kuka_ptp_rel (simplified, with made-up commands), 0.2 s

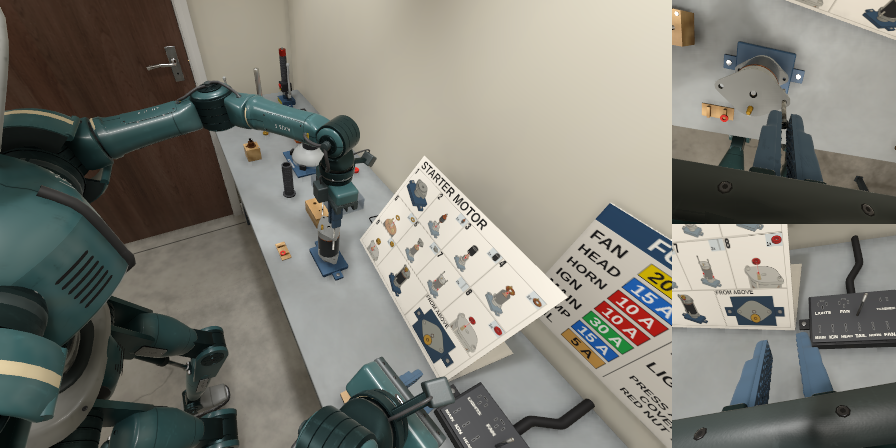R joints 47 76 -45 116 -119 50 29, 533 -330 197, 75 19 -64, 24 -97 -1, 24. L joints 96 12 -90 67 -85 94 58, 542 41 190, -1 -1 -100, 4 -100 0, 7. Torso joints 412. Base. Camera 352 -404 673, 28 64 -71, 93 -37 3

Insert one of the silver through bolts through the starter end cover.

L: PTP_REL {A1 -2.11, A2 0.10, A3 -1.09, A4 0.50, A5 -1.49, A6 -2.29, A7 0.43}
L: GRIP(0.4)
